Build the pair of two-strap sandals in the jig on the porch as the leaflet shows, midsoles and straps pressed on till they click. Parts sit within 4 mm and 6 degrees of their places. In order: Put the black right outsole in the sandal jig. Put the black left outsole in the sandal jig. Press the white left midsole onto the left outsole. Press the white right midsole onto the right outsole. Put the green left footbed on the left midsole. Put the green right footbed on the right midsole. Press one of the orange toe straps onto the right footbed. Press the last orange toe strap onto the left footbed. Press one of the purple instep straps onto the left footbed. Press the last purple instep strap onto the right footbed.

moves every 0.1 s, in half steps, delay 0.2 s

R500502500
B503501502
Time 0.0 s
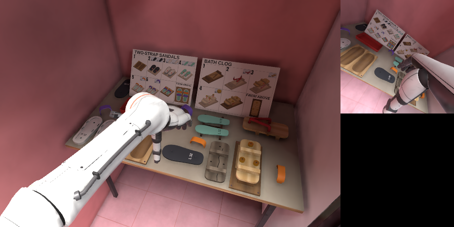C543 R495652377500600500537500593136t521485675i530648677m506649678r482650673l460647646e444578251

B510504508
B520509515
B530513522
B539517529
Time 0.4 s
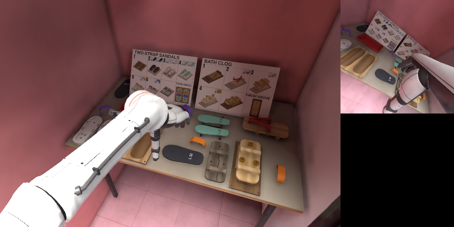C543 R492651383500600501535499594136t521484675i530648677m506649678r482650673l460647646e444578256

B546520535
B553523540
B556525543
B558526545
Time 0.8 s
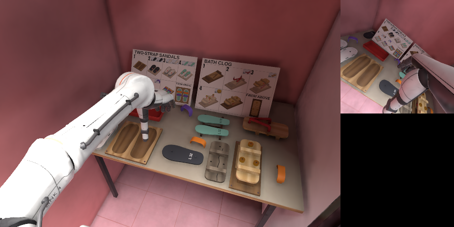C543 R479651405500600501526499597136t521484675i530648677m506649678r482650673l460647646e443578271

B560527546
B558526544
B556525543
B553524541
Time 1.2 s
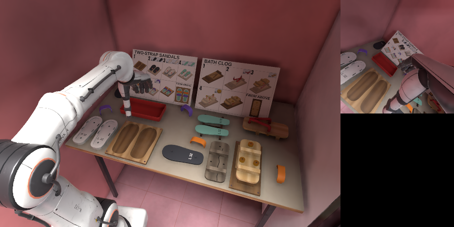C543 R452652440500600500511500599136t521484675i530648677m506649678r482650673l460647646e437578305

B546521535
B540517531
B531513524
B521509517
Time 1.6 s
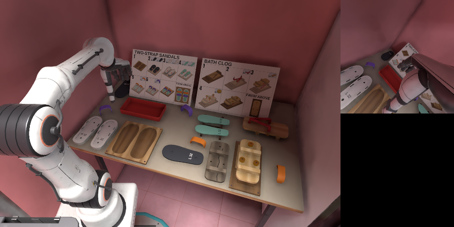C543 R429652463500600500500500600136t521484675i530649677m506649678r482650673l460647646e430578327

B511505509
hold
hold
hold
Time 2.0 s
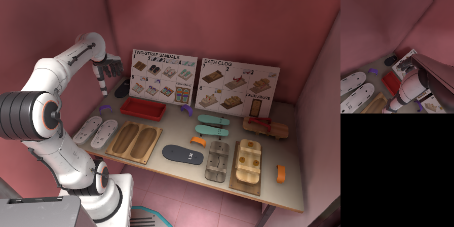C543 R422652468500600500496500600136t521484675i530649677m506649678r482650673l460647646e427578333

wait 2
Rr500498500
Ri502500500m501500500r500472500l501489505
Ri503500500m502500500r501427480l505450508
Ri503500500m503500500r503413438l510414480
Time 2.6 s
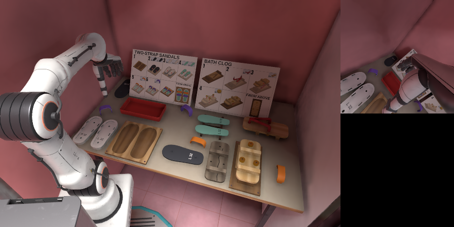C543 R423652468500600500496500600136t521485675i530648677m506649678r482648673l460647646e427578332

Rr503442426l509423439
Rr502481445l506460437
Rr501499479l501495459
Rr501500494l501501491
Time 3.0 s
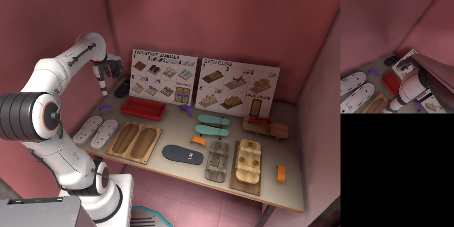C543 R423651468500600500497500600136t521484675i533648677m509649678r485557606l470553610e427578332

R500500500t500502501i500494501m500497500l500502495
R501494506498498500500t500508501i500489501m500492500l500501497
R500490514498496498500t500512502i501486501m500488500
R499506536495488493500t500514501i501489500m500488500
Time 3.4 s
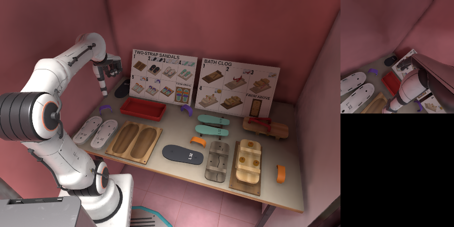C543 R422651468500600500496500600136t521485675i533644678m509648678r486557595l470555587e427578333

R497528558491482491500i500489500m500488500
R497548578488476488500t500505500i500496500m500488500
R495558586488472486500i500496500m500495500
R495564590490472484500t500501498i500498500m500496500
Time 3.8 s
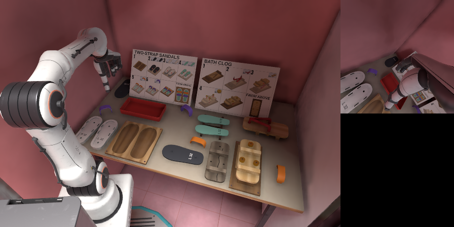C543 R423654478506600495486506599108t522501680i534628678m509632678r486557594l470555585e427577350

R495566590490472482500t500507499i500497500
R495566590492470483500t500508501i500496500m500494500r500500498l500500499
R495566588494470483500t499500500i500499500m500499500r500500499l501500500
R495566586496472483500t500501500m500499500
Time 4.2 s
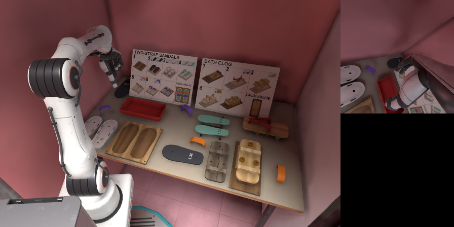C543 R422667498521597487466519592099t522505677i534626678m509626678r486557594l470555585e427582379

R495568586496472483500t500513499i500495500m500495499r500500498l500501498
R494566584496472483500t500499500i500501500m500501500r500500501l500500501
R494566584499472482500t500498500l500500501
R496568584499472482500t500494500
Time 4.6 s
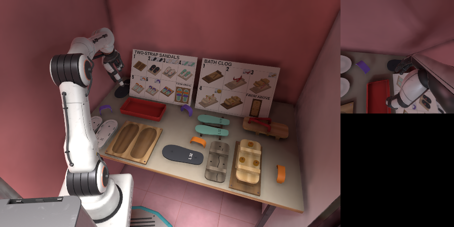C543 R422680515534593487452529583093t522509677i534624678m509623678r486557593l470555584e425591397

R496568580501472482500
R496562568502476484500
R496556556502480486500
R499544536503486492500
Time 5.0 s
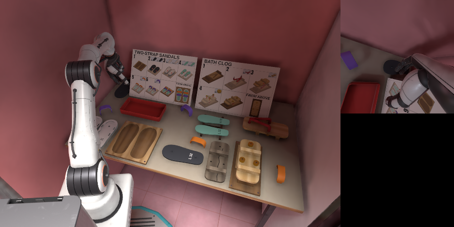C543 R422694533549587492441540570096t521508677i534625678m509625678r486557594l470555585e422609417

R500532516503494496500
R501514506
hold
hold
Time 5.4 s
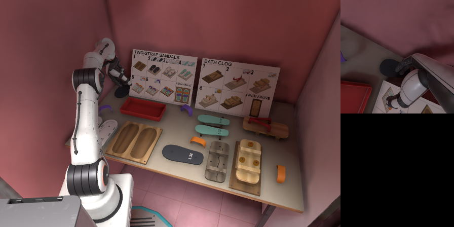C543 R422704542556583497437544564096t522508677i534625678m509625678r486557594l470555585e420621425

hold
R500512498
R501524496
R501530496500498500500
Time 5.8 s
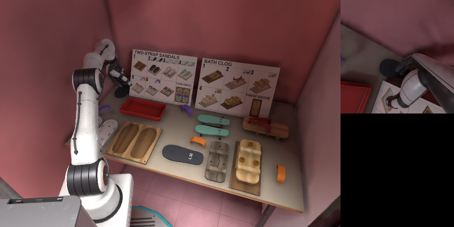C543 R422704543556583498437544564096t521508677i534625678m509625678r486557594l470555585e420620425

R500524500
R500520498
R500516498
R500510498
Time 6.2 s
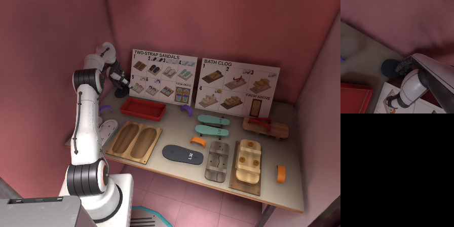C543 R422710542556583498436544564096t521508677i534625678m509625678r486557594l470555585e420622425

hold
hold
R499504490
R497504481i501502500
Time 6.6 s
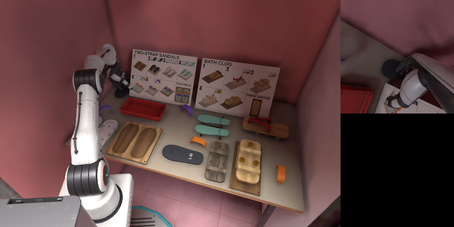C543 R422711542555583499436543564095t521508677i533624678m509625678r486557594l470555585e420621425

R494504471i501502500
R492504460
R488504448i501503499
R486504441
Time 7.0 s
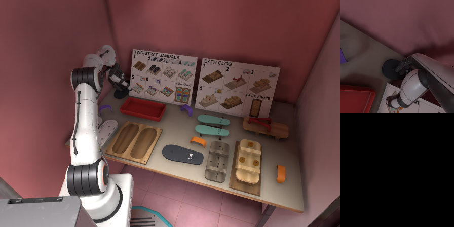C543 R420711538555583499436543564096t521508677i533624678m509625678r486557594l470555585e419615421

R487504439
R486504441i502502500
R488504448
R491504454
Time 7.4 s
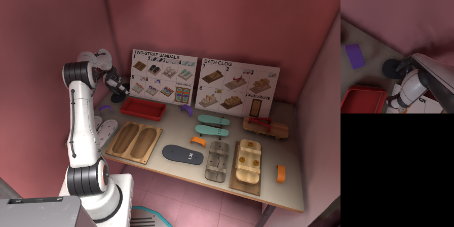C543 R417711526555583500436543564097t521508677i533626677m509625678r486557594l470555585e418605413

R493504465
R496504475i501501501
hold
hold
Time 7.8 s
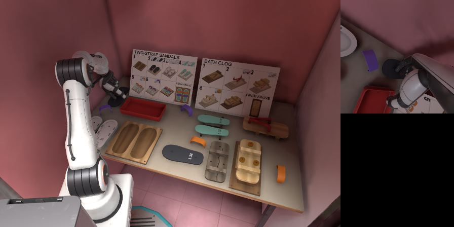C543 R415711519555583500436543564097t521508677i534626677m509625678r486557594l470555585e418600408

hold
R502500498498498502500
R502494500499496504500
R503492507501492510500
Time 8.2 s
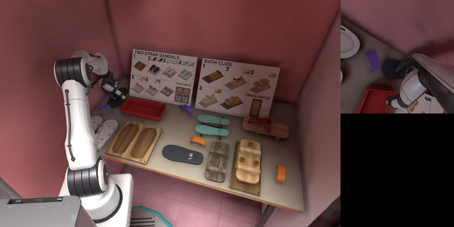C543 R415711517555584499436543564096t522508677i534626678m509625678r486557594l470555585e418600408

R502492512500488516500i500499500
R504494515499484522500i499499500
R503494519498482526500
R505494523498482528500
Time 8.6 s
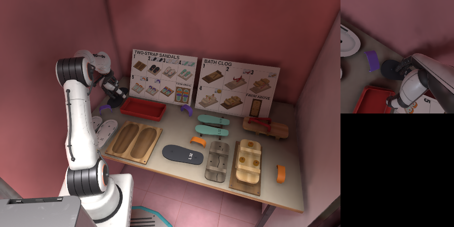C543 R415710519549587503429538560097t522507677i535627678m509625678r486557594l470555585e420599408

R502496525498482528500
R500498524496482530500
R498498526494482529500
R498500528494480527500
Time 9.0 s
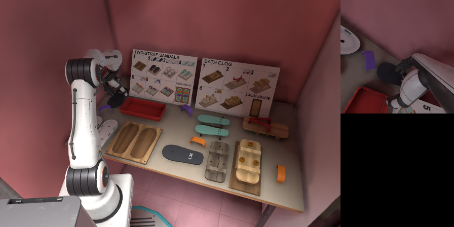C543 R414709524529596507414522546097t522507677i534626678m509625678r486557594l470555585e428605413

R494502527492482525500
R490506527493484523500
R488512525493486521500
R487518518494490515500
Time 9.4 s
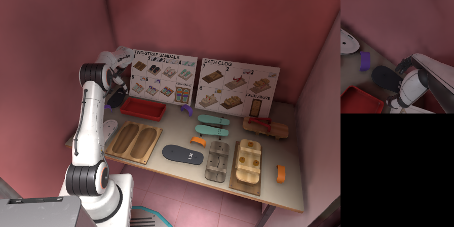C543 R411709530509600505406507532097t522507677i534626678m509625678r486557594l470555585e433618423

R488522510497496510500
R491520505499498504500
R498514502
hold
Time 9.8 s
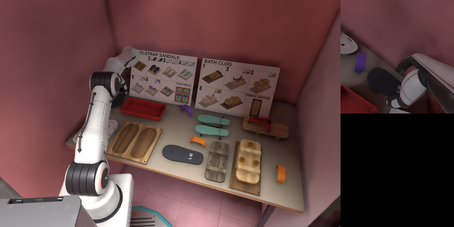C543 R408713534499600501403499526097t522507677i534626678m509625678r486557594l470555585e434628429

hold
hold
hold
hold
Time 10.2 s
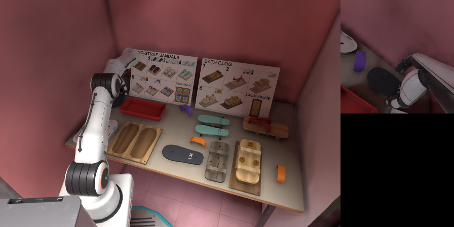C543 R408714534499600501403499526097t522507677i534626678m509625678r486557594l470555585e434629429

R500502498
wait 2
R500500498
hold
R500502498
R501512496
R501522496
R503526496
R502526498
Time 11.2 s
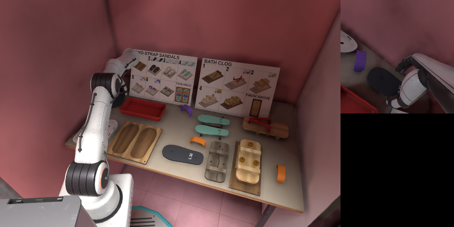C543 R408716533499600501403499526097t522507677i534626678m509625678r486557594l470555585e434629429

R500522498
R498518498
hold
R500504498
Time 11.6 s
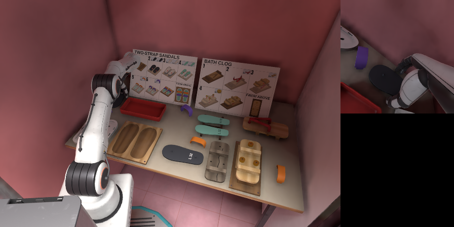C543 R408721533499600501403499526097t522507677i534626678m509625678r486557594l470555585e434630430

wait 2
R500502498500500502500t500505500i500496500m500494500
Rt500510500i500491500m500489500
Rt500511500i500490500m500488500
Rt500511500i500490500m500489500
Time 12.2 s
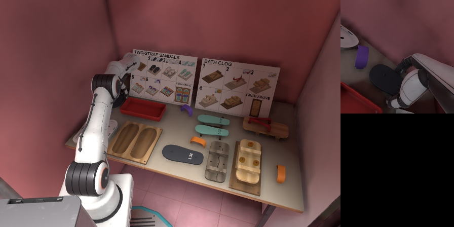C543 R408721533499600501403499526093t521508677i534624678m509622678r486557594l470555585e434631430

Rt500499500i500501500m501500500
Rt500504500i500501500m500500499r500500499l500500499
Rt500508500i500499500m500498499r500500496l501500496
Rt500511499i500496499m500496499
Rr500500496l501501496
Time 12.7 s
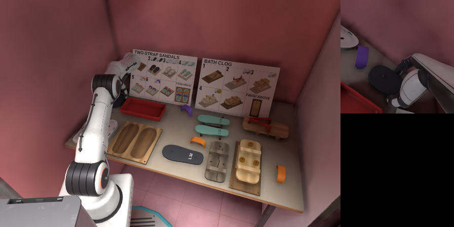C543 R408721533499600501403499526083t521512677i534618678m509616678r486557594l470555585e434631430

Rt501511499i499495499m500494499r500500496l501501496
Rt501511500i499494500m500493499r499500496
Rr499500496l500501497
Rr500501496l500501497
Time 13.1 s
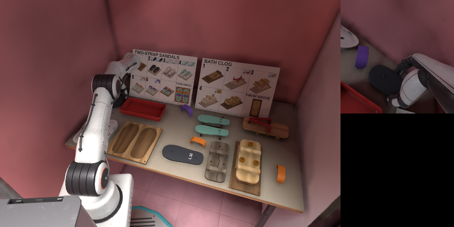C543 R408721533499600501403499526081t521514676i534617678m509615678r486557588l470556579e434631430

hold
R500498498i500495500r500501496l500501497
R500490498
R500480498
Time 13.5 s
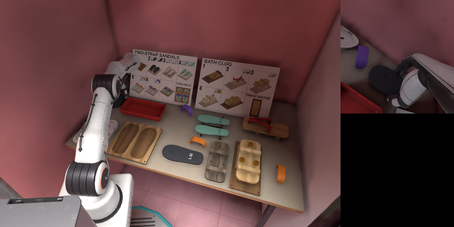C543 R408721533499600501403499526081t521513677i533617678m509614678r486558584l470557576e434631430

R500468498t501512500r499502498l500501498
R501460496500502500500
R501454494
R499452490500504500500t500512499r500502499
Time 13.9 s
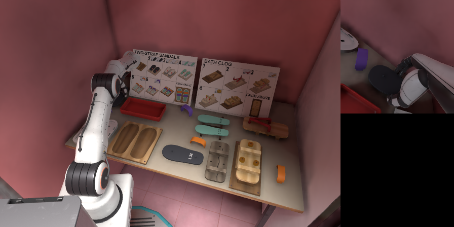C543 R408716533499600501403498526080t522514677i534617678m509614678r486559581l469559573e434627428

R500452484500508500500
R504450474498512500500
R507454469498518500500
R508460463500524500500
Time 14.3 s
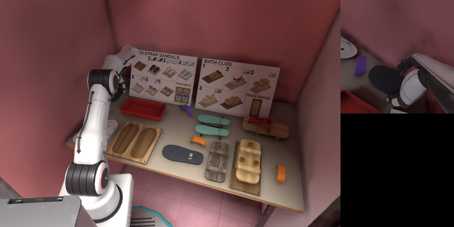C543 R408705530499600501405498530080t522514677i534617678m509614678r486561580l469559572e434618423

R510470457500528500500
R513478455500532500500
R515486456500532500500
R515490454498534498500
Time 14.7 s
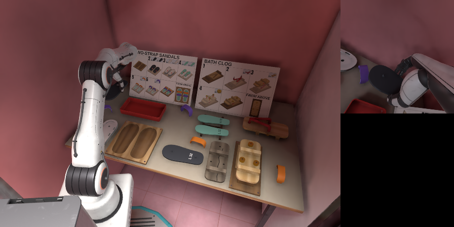C543 R410697522499600501413498548080t522514677i534617678m509614678r486561580l469559572e433602410

R517494454498536498500
R517496456500536500500
R519498456500536500500
R519500456498536498500
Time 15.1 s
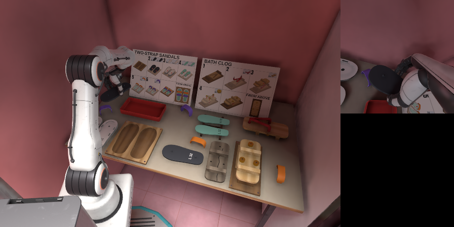C543 R414695513499600501429498571080t522514677i534617678m509614678r486561580l469559572e432590396

R519502456498536498500
R519502456500536498500
R518504458500536498500
R518506460498536498500
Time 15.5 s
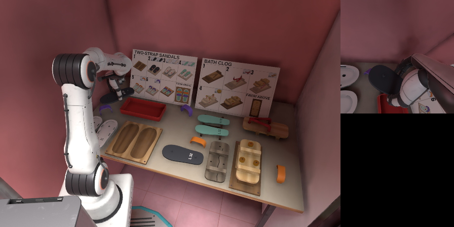C543 R418695503499600501452498588080t522514677i534617678m509614678r486561580l469559572e430584383

R520506460498536498500
R520506462498534498500
R517506464498532498500
R517508468498528498500
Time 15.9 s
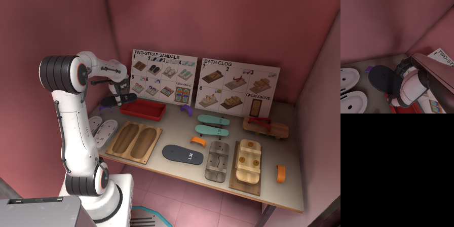C543 R422696494499600502479498598080t522514677i534617678m509614678r486561580l469559572e429580373

R514506474498526498500
R516506474498526498500
R516506474498524498500
R514508474498524498500
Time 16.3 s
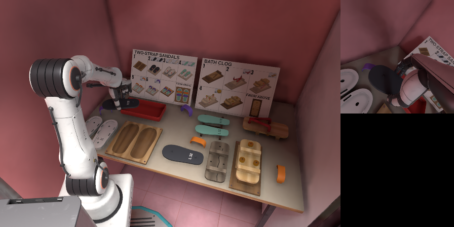C543 R425697488499600501499499600080t522514677i534617678m509614678r486561580l469559572e428579367

R516508472498526498500
R519506470498528498500
R521508469498532498500
R521510467499534496500
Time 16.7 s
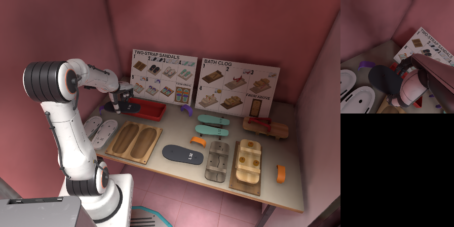C543 R429699481499600501521499598080t522514677i534617678m509614678r486561580l469559572e427577361

R523510465499536496500
R526510463498538498500
R526512463498538498500
R523512465498538498500
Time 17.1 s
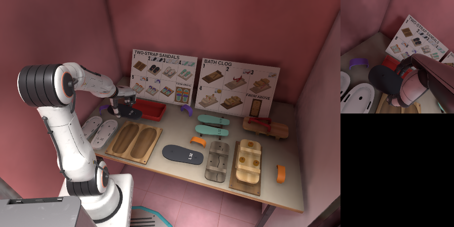C543 R433700474500600502546499589080t522514677i534617678m509614678r486561580l469559572e427577357

R523512465498538498500
R526512463498538498500
R526512463496536497500
R526512463496536497500
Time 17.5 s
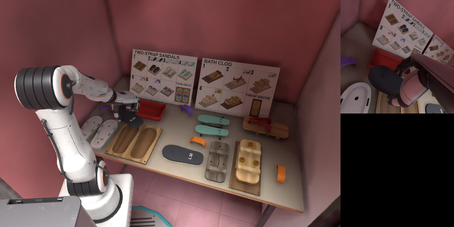C543 R439703465500600502570499571080t522514677i534617678m509614678r486561580l469559572e427577355

R526512463498538498500
R526514463498538500500
R525514465498538500500
R527512466496538497500
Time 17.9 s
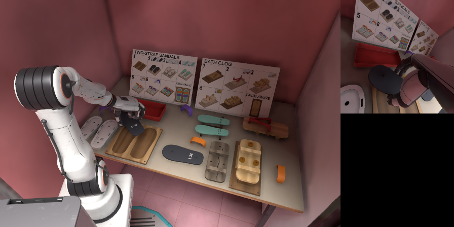C543 R444705457500600502587499549080t522514677i534617678m509614678r486561580l469559572e426577356

R528512464496538497500
R526514463498536500500
R525514465498536500500
R527514466498538498500
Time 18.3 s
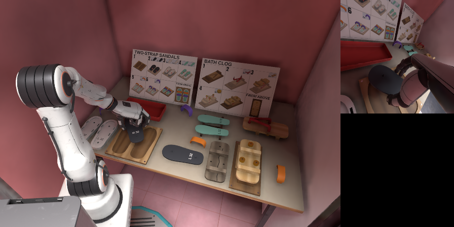C543 R449708449500600501598500522080t522514677i534617678m509614678r486561580l469559572e426577358

R527514466498538498500
R527514466498538500500
R527514468498536500500
R524514471498530500500
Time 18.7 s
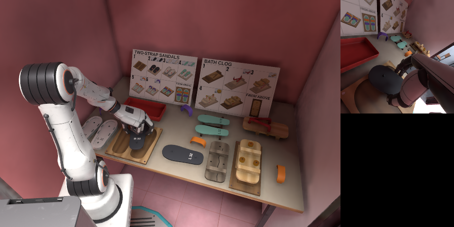C543 R455710441501600501600500493080t522514677i534617678m509614678r486561580l469559572e427578362

R520514477498526500500t501512500m499494500
R514512484498518500500
R512510490498512498500
hold
